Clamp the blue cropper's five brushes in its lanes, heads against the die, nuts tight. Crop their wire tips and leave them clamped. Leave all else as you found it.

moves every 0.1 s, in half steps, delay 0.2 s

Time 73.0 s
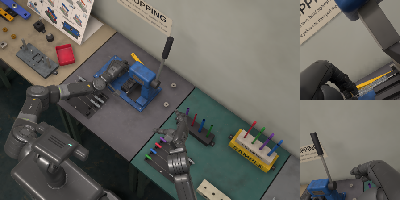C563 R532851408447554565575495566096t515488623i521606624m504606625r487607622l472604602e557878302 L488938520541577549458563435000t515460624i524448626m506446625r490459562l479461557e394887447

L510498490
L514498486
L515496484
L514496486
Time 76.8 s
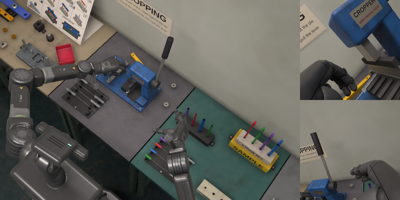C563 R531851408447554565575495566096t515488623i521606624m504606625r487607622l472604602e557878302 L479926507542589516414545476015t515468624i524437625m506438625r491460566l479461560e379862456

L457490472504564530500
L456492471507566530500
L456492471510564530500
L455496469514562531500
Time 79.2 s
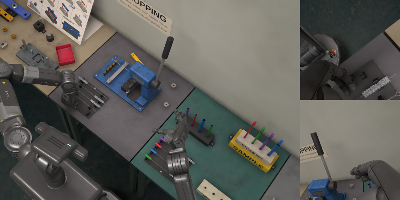C563 R531851408447554565575495566096t515488623i521606624m504606625r487607622l472604602e557878302 L426939478536582544551443564015t515468624i524437625m506438625r491460566l479461560e362845453

L500498500
L503502503t500496500i500503500m500504500
L506512506
L507514507t500496500m500504500
L504508504t500496500i500503500m500504500
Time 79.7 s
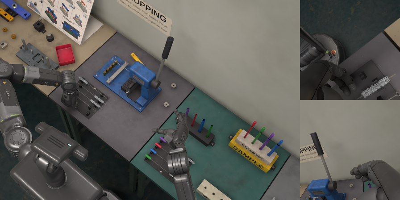C563 R531851408447554565575495566096t515488623i521606624m504606625r487607622l472604602e557878302 L426940478536582544551443564012t515466624i524439625m506440625r491460566l479461560e363846453

L503502503m500504500
Lt500496500i500503500m500504500
Lt500496500i500503500m500504500
Lt500496500i500503500m500504500
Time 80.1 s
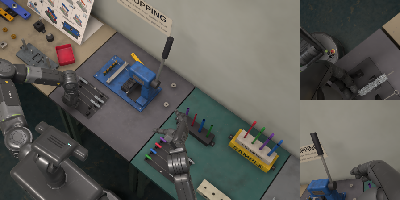C563 R532851408447554565575495566096t515488623i521606624m504606625r487607622l472604602e557878302 L427942479536582544551443564003t515462624i524442625m506445625r491460566l479461560e364847454

Lt500501500i500504501m500499500
L499498499m500499500
L499496499t500499499i500503500m500502499
L499486499t501494499i499500499m500504499r499499499l500500499
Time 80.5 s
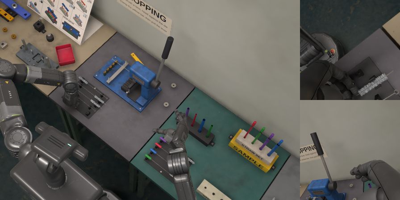C563 R532851408447554565575495566096t515488623i521606624m504606625r487607622l472604602e557878302 L427942479536582544551443564001t515462625i524446626m506446626r491460566l479461560e364847454

L501472499r499500498l500500498
L501456499500498500500m500502499r500500497e491480497
L503448500499492501500t500496499i500502499r500500497l500500498
L510452504493478501500r500499498
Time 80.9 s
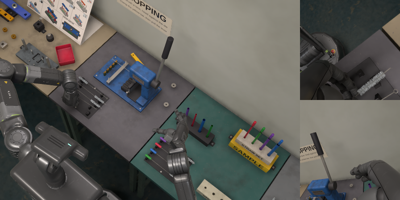C563 R531851408447554565575495566096t515488623i521606624m504606625r487607622l472604602e557878302 L427938479536582544551443564000t515460625i523445626m507447626r490460565l478461558e362844453

L517462511487462501500
L526472517483448503500
L528480517480440503500
L530482518480436503500
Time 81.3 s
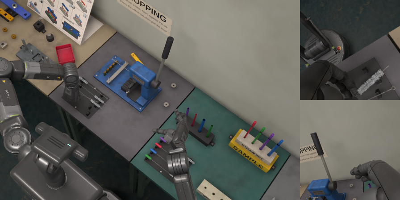C563 R531851408447554565575495566096t515488623i521606624m504606625r487607622l472604602e557878302 L429929481526585545538448577000t515460625i524446625m507447626r490459562l478461557e366842455

L530484521479436502500
L531484522479438499500
L533486524477438497500
L533488527476438493500e535508510
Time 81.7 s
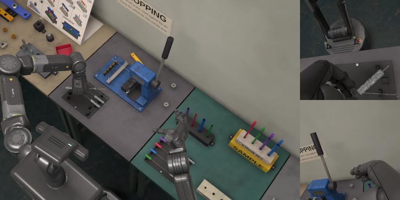C563 R532851408447554565575495566096t515488623i521606624m504606625r487607622l472604602e557878302 L435926485504592538499462592000t515460625i524446625m507447626r490459562l478461557e374843457

L536488529477438489500i500501500e531508508
L537488531479440485500
L540490534479440482500
L541492535479442479500
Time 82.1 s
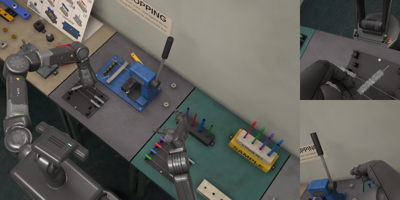C563 R532851408447554565575495566096t515488623i521606624m504606625r487607622l472604602e557878302 L442924490496598521455479587000t515460625i524445625m507447625r490459562l478461557e381845459

L543494537479442476500
L543496537481442473500
L543496537483442472500
L541498532486442472500
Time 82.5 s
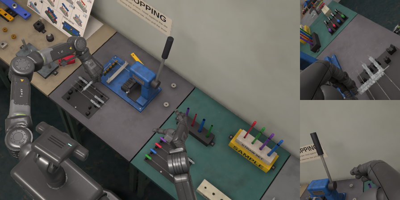C563 R532851408447554565575495566096t515488623i521606624m504606625r487607622l472604602e557878302 L451923498506600504421502561000t515460625i524445626m507447625r490459562l478461557e384851459

L543500531489442472500
L543500528493440473500
L543500525496440473500
L543502522500438475500
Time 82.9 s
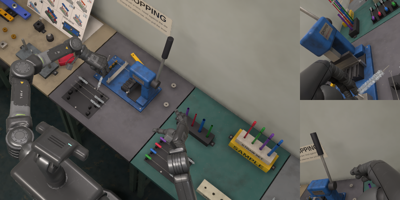C563 R532851408447554565575495566096t515488623i521606624m504606625r487607622l472604602e557878302 L461923505525597500405524522000t515460625i524445626m507447625r490459562l478461557e380856458

L541504521503436475500
L543504517507438476500
L541506515510438479500
L544506512510438479500
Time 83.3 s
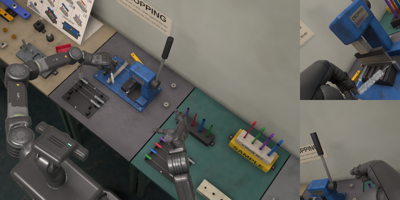C563 R532851408447554565575495566096t515488623i521606624m504606625r487607622l472604602e557878302 L471924511539591514412542478000t515460625i524445626m507447625r490459562l478461557e375861456

L544510512510438479500
L541526510510444482500
L535542504511454483500
L524542498511472489500e544566479
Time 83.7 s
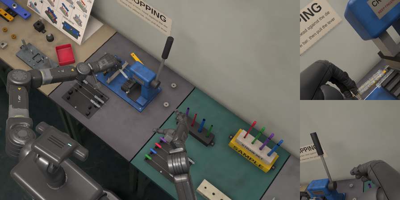C563 R532851408447554565575495566096t515488623i521606624m504606625r487607622l472604602e557878302 L480926515541583537437555446000t515460625i524445626m507447625r490459562l478461557e380873453

L513530496508486494500e527538484
L506512497
hold
hold
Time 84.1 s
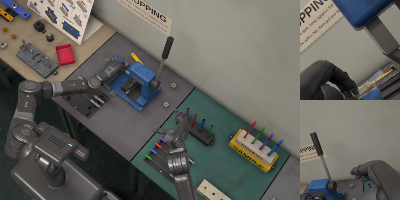C563 R532851408447554565575495566096t515488623i521606624m504606625r487607622l472604602e557878302 L484934516539578549451562439000t515460625i524445626m507447625r490459562l478461557e386883449

hold
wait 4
L501496499
hold
L499496499
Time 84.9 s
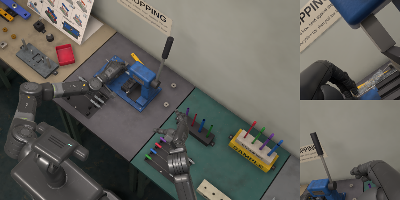C563 R532851408447554565575495566096t515488623i521606624m504606625r487607622l472604602e557878302 L484934516539578549451562439000t515460625i524445626m507447625r490459562l478461557e387883449

hold
L497500497504502504500
L497506497511506514500
L497512497513508515500
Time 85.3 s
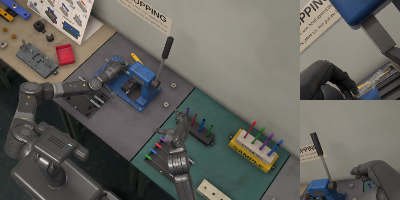C563 R532851408447554565575495566096t515488623i521606624m504606625r487607622l472604602e557878302 L485934516539578549451563439000t515460625i524445626m507447625r490459562l478461557e387883449

L499514499
L500514497
L500506497
L503502494
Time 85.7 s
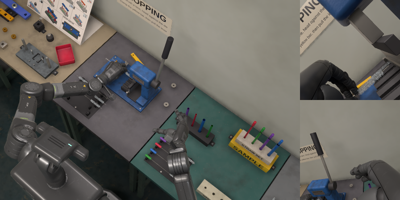C563 R532851408447554565575495566096t515488623i521606624m504606625r487607622l472604602e557878302 L484937516535578553444562445000t515460625i524445626m507447625r490459562l478461557e388884449

L508500491
L513498487
L514498486
L514496486
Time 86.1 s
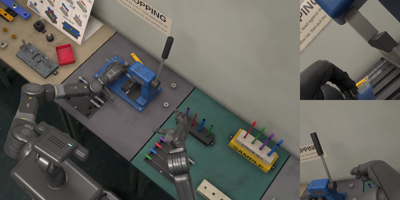C563 R532851408447554565575495566096t515488623i521606624m504606625r487607622l472604602e557878302 L485938515535578553444562445000t515460625i524445626m507447625r490459562l478461557e389884448

L513496487
L508496491
hold
hold
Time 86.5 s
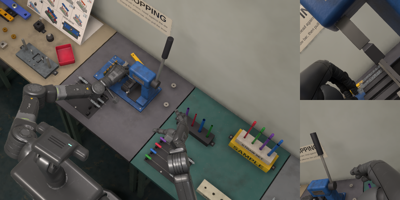C563 R532851408447554565575495566096t515488623i521606624m504606625r487607622l472604602e557878302 L488938513535578553444562445000t515460625i524445626m507447625r490459562l478461557e390885448

hold
Lt500498500i500501500m500501500
Lt500499500i500501500m500501500
Lt500501500i500499500m500499500
Lt500502500i500498500m500498500
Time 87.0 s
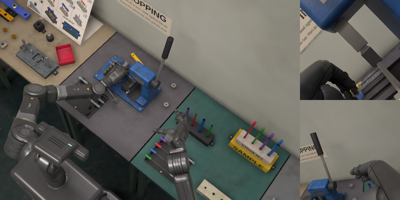C563 R532851408447554565575495566096t515488623i521606624m504606625r487607622l472604602e557878302 L489938512535578553444562445000t515461625i524445626m507447626r490459562l478461557e390885448

Lt500502500i500497500m500497500
Lt500503500i500496500m500497500
Lt500507500i500493500m500493500r500500501l500500501
Lt500506499i500496499r500500502l500500502
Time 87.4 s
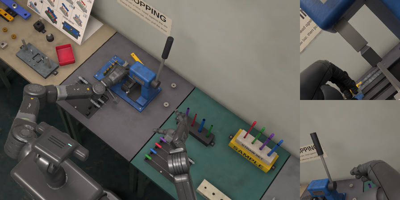C563 R532851408447554565575495566096t515488623i521606624m504606625r487607622l472604602e557878302 L489938513535578553444562445004t515463625i524443626m507444626r490459562l478461557e390885448

Li499498500
Lr500500502
Ll501500501
hold
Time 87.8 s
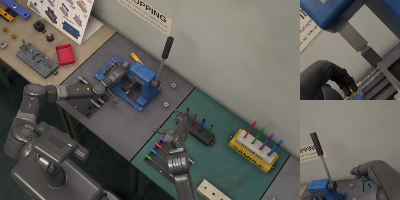C563 R532851408447554565575495566096t515488623i521606624m504606625r487607622l472604602e557878302 L489938513535578553444562445016t515469624i524438626m507438626r490459565l478461559e390885448

Lr500500501
hold
L499494496
L496490493
L494482492
L493476493m499500499
